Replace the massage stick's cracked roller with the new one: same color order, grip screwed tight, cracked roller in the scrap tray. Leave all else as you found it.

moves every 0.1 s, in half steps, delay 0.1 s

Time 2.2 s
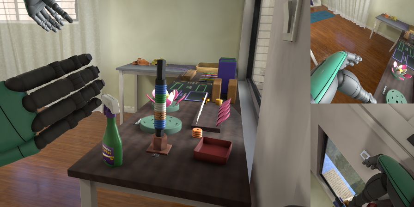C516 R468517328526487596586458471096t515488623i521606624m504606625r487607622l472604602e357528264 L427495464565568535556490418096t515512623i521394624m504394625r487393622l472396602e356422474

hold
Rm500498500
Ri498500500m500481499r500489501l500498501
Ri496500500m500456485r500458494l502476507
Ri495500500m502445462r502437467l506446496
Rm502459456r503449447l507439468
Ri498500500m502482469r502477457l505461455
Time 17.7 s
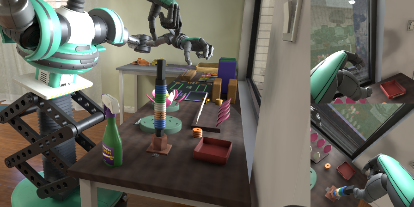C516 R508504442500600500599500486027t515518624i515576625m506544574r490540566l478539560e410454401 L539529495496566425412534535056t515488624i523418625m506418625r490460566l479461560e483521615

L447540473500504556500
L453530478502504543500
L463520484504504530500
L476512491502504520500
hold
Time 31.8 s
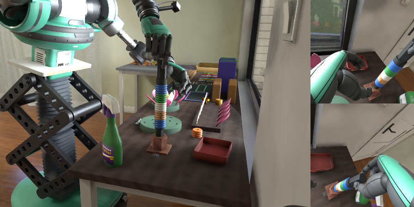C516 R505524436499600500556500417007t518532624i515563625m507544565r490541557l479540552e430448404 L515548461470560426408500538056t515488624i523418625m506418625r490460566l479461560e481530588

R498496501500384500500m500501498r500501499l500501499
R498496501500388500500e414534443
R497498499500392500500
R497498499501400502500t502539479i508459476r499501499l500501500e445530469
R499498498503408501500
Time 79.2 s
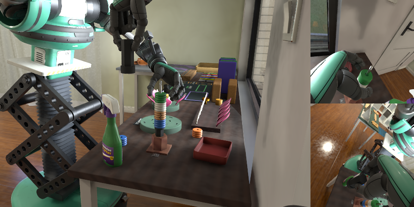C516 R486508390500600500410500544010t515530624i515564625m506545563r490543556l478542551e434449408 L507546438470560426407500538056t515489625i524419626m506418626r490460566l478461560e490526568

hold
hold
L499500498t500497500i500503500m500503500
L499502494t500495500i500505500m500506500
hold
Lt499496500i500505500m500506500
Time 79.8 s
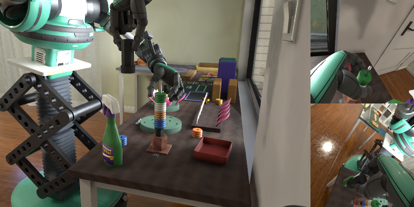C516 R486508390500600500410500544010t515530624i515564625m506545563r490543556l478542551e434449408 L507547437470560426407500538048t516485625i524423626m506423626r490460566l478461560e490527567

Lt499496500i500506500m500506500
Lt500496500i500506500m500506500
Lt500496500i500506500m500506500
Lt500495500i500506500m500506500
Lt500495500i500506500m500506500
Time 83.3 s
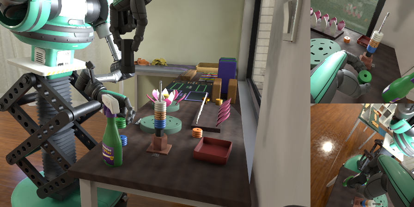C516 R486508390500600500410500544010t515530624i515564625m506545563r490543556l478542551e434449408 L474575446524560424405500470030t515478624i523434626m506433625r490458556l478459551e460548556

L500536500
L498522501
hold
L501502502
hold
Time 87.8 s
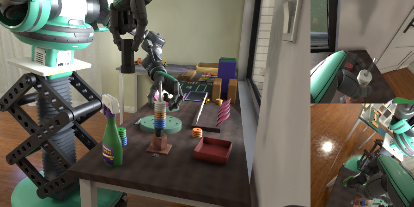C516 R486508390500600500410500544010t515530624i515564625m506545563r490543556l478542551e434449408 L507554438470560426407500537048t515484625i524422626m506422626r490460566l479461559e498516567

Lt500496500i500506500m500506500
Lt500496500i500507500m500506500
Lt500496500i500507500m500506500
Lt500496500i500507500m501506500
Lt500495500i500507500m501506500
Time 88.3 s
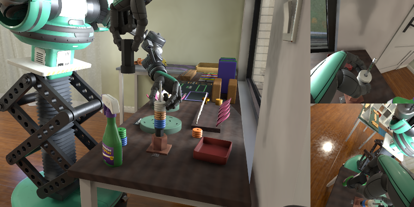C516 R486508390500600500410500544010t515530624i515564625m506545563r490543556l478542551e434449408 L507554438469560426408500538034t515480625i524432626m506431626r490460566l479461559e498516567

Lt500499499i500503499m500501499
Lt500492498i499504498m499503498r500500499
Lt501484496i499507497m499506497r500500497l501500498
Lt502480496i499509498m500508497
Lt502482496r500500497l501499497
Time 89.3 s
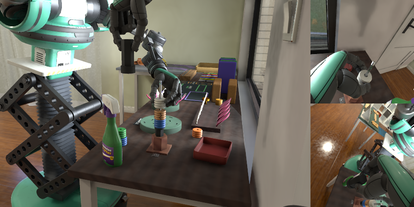C516 R486508390500600500410500544010t515530624i515564625m506545563r490543556l478542551e434449408 L507549437469560426408500538030t515478624i524433626m506432625r490460559l479460554e499514567

L501416502e522454501
L500410500i498510497r500499498l500499498e520450502
L498412501e518454499
L494420501e514460501
L479442507r499499499l500499499e508476502
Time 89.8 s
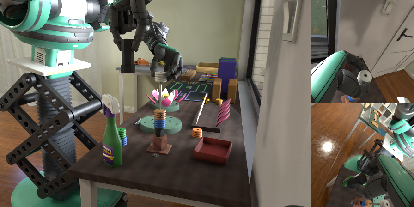C516 R486508390500600500410500544010t515530624i515564625m506545563r490543556l478542551e434449408 L506528438470560426408500538030t515478624i524433626m506432625r491459557l479459552e504503568

L462462510e502490503
L440488516500498500500e496510505
L426508519500492500500e491526501
L431530516500484500500e486542492
L445546513500476500500e480554481
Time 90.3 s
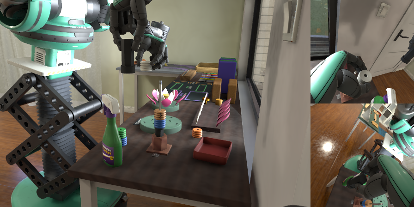C516 R486508390500600500410500544010t515530624i515564625m506545563r490543556l478542551e434449408 L492526442474560425405500533030t515478624i524433626m506432625r490458556l478459551e502506568

L456562511500470500500e473564474
L458570510500464500500e467568466
Rt502510498i502488497 L457574509500462500500e460570458
L457574509500460500500e454568452
L458578510500460500500e449566451
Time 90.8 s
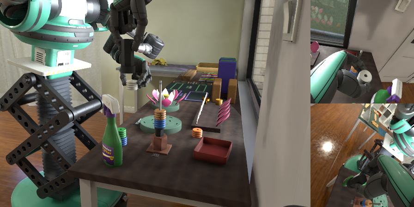C516 R486507390500600500410500544010t516529624i515563625m506545563r490543556l478542551e434449408 L483543444498560420400500502030t515478624i524433626m506432625r490458556l478459551e494523559

L459576509500460500500e446562450
L463570507500464500500e445554453
L466566506502468499500e436554465
L474568503502476499500e429556488
L481570504500484500500e429552504
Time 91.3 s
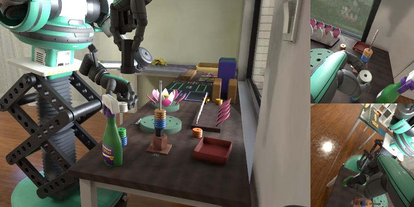C516 R486507390500600500410500544010t516529625i515563625m506545563r490543556l478542551e434449408 L475562446522560423404500473030t515478624i524433626m506432625r490458556l478459551e478538550

L490566503e451536512
L497554502e466524513
L500536500e475516512
L501520502e480512509
hold
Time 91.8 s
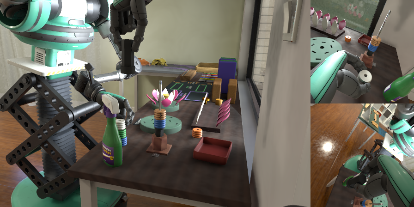C516 R486507390500600500410500544010t516529625i515563625m506545563r490543556l478542551e434449408 L474574446524560424405500470030t515478624i524433626m506432625r490458556l478459551e469544553

Rt500511497 L498502501
hold
hold
L500500500500498500500t501491499i500505499m500504499
Lt499500500i500501500m500500501
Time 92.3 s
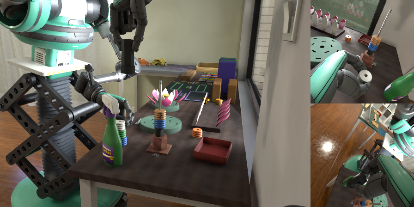C516 R486508390500600500410500544010t515529624i515563625m506545563r490543556l478542551e434449408 L474574446524560424405500469031t516478624i524433626m506433625r490458556l478459551e468544553

Lt500501500i500499500m500499500
Lt500501500i499498500m500498500
L500500500500502500500t500501500i500498500m500497500
Lt500502500i500497500m500497500
Lt499508500i500489500m500491500r500501502l500501501
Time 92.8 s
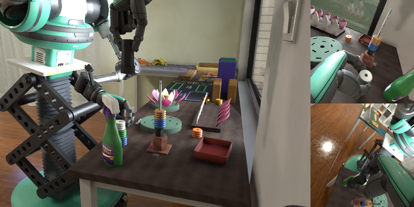C516 R486508390500600500410500544010t515529624i515563625m506545563r490543556l478542551e434449408 L474574446524560424405500470036t516481624i524430626m507429625r490458556l478459551e468544554

L499498503t499509500i500488500m500489500r500502506l501502505
L497496511t499506500
L494492522t500502500l500501503
L491486537r500500502l500500502
L493482548502504499500r500500502
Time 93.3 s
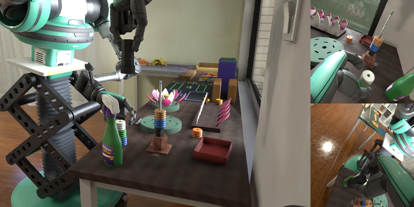C516 R486508390500600500410500544010t515529624i515563625m506545563r490543556l478542551e434449408 L473573450524560424405500470055t515489625i524419626m507418625r490460562l478461556e469544557

L507478540503510501500r500500502l501501502
L526472522503516501500r500500502l501500502e540474542
L552464502504524500500r500500502e559460538
L569458492506532499500r500500502l500500501e567448540
L580460486509538499500l500500501e568438542
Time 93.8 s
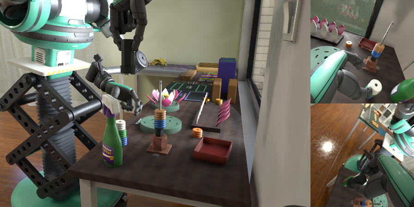C516 R486508390500600500410500544010t515529624i515563625m506545563r490543556l478542551e434449408 L481565455511563423401501487055t515489625i524419626m507418625r490460566l479461559e480537568

L583464487509540499500e564432539
L583474487507540500500e558432533
L583486487507538500500e550434527
L582496486507538500500e544436516
L576502484506536499500e539440503
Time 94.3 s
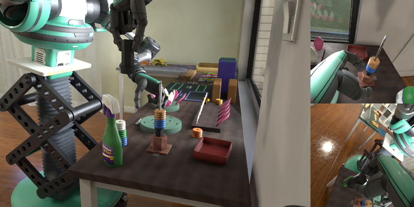C516 R486507390500600500410500544010t515529624i515563625m506545563r490543556l478542551e434449408 L501560451485568429402501521055t515489625i524418626m507418625r490460566l479461560e494520575

L560506480506530499500
L540504470504522500500
L514502455503514501500
L494502446
L485500453
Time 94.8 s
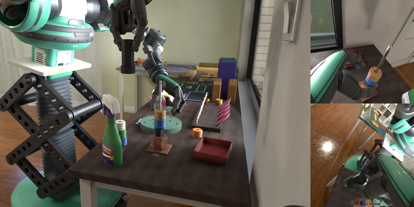C516 R486508390500600500410500544010t515529624i515563625m506545563r490543556l478542551e434449408 L509560442473571434408500538055t515489625i524418626m507418625r490460566l479461560e499513568

L487500469
L494500485
L497500495
hold
hold
hold
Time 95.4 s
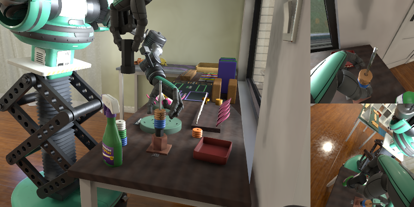C516 R486508390500600500410500544010t515529624i515563625m506545563r490543556l478542551e434449408 L507561438473571434407500538055t515489625i524418626m507418625r490460566l479461560e499515563

L501498497t500497500i500503500m500503500
L501498495t500495500i500505500m500505500e505494493
Lt500495500m500505500e505492493
Lt500496500i500506500m500505500
Lt500496500i500506500m500505500
Lt500496500i500506500m500505500
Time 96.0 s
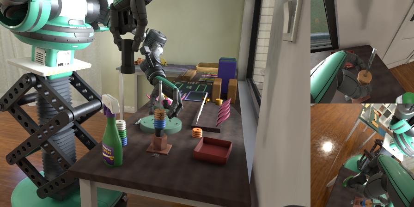C516 R486508390500600500410500544010t515529624i515563625m506545563r490543556l478542551e434449408 L507560437473571434407500538044t515483625i524425626m507425625r490460566l479461560e499514562

Lt500496500i500507500m500505500
Lt500496500i500507500m500505500
Lt500495500i500507500m500505500
Lt499500500i500502500m500505500
Lt500498500i500504499m500501500
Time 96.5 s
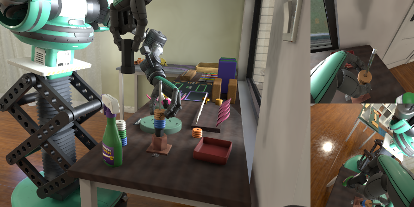C516 R486508390500600500410500544010t515529624i515563625m506545563r490543556l478542551e434449408 L507560437473571434407500538033t515480625i524433626m507432626r490460566l479461560e499514562

Lt500491498i499506498m500503498r500500499l500500499
Lt501484496i499509497m499505497r500500497l501500497
Lt502479495i498511497m499508497
L500498500r500500497l501499497
L500488500t502481496r500500497l501500497
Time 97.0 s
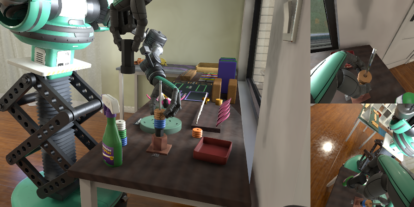C516 R486508390500600500410500544010t515529624i515563625m506545563r490543556l478542551e434449408 L507560437473571434407500538030t515478624i524434626m506433625r490460563l479461557e499514562

L500476500l500500498
L500454500r500500497l500500498
L500434500
L500418500r500499497l500499498e518456503
L500412500e520450502
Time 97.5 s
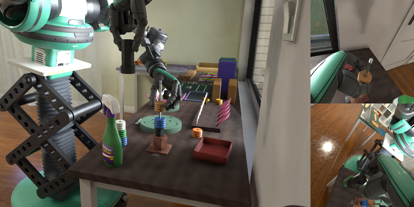C516 R486508390500600500410500544010t515529624i515563625m506545563r490543556l478542551e434449408 L507550437474571434407500537030t515478624i524434626m506433625r490460560l479460554e502508563

L500408500
L500410500m500507498r500499498l500499498
L504416500
L511428498e512458498
L525450495r500499499
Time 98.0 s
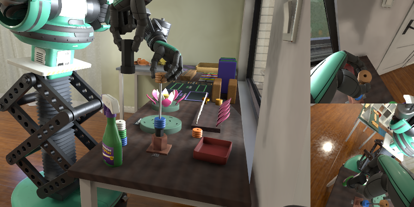C516 R486508390500600500410500544010t515529624i515563625m506545563r490543556l478542551e434449408 L507528437473571434407500538030t515478624i524434626m506433625r490459557l478459551e506497563

L544472489
L563496485502500499500
L575516482503496498500
L571544483508488498500e498504469
L563566485511480498500e495514459
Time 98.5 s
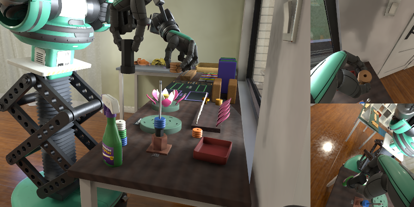C516 R486508390500600500410500544010t515529624i515563625m506545563r490543556l478542551e434449408 L522525434475572435407500536030t515478624i524434626m506433625r490458556l478459551e506495558

L554582485514476497500e492522454
L552590486516474496500e488528447
L552592486516472496500e483530443
L552592486514472497500e479530436
L549592486514474497500e474530430
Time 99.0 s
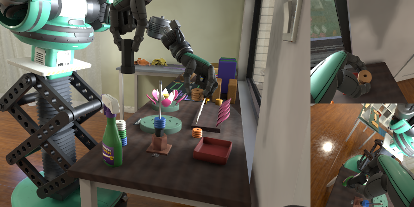C516 R486507390500600500410500544010t515529624i515563625m506545563r490543556l478542551e434449408 L537547430490580441401499515030t515478624i524434626m506433625r490458556l478459551e503501545

L548590487514474497500e467528427
L536584491512480498500e468528436
L522576494508486498500e469526451
L510558497
L503532498
